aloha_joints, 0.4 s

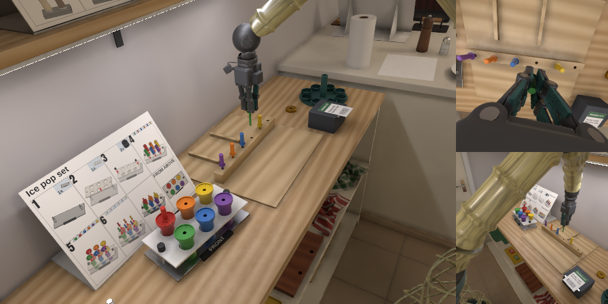R joints 142 22 11 96 -32 -51 40, 787 -318 1051, 1 0 -100, -40 -92 0, 8. Torso joints 648. Base. Camera 493 711 1616, 29 -76 -58, -95 -30 -8
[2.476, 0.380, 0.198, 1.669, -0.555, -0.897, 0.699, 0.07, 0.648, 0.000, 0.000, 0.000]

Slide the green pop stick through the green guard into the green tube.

[2.513, 0.269, 0.279, 1.712, -0.494, -0.912, 0.804, 0.00, 0.647, 0.000, 0.000, 0.000]
